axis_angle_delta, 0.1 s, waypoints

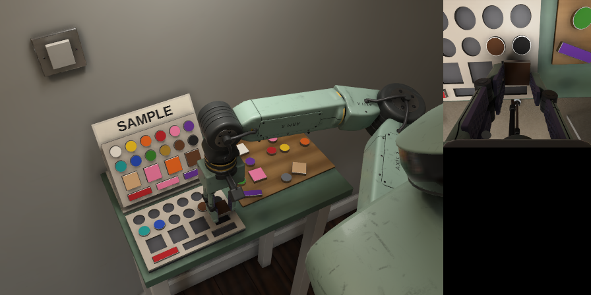R 566 69 52, 0 -1 -100, -10 -99 0, 35. Base. Camera 63 354 833, 61 -35 -72, -51 -86 -1

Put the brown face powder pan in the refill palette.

position: -0.3 0.4 -0.4; rotation: 0.12 0.08 0.99 1.7; gripper: 2.8
base: 0.0 0.0 0.0
